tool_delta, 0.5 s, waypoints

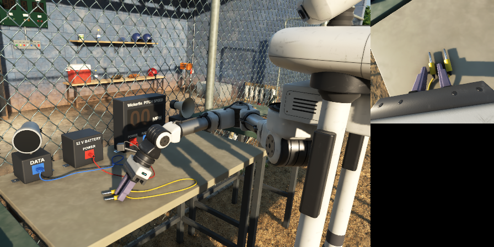R -189 483 826, -52 82 -25, -44 -1 90, 26. Base. Camera 500, 1 28 96, 100 -4 0

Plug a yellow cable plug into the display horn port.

R500500500500500500474 B501500500
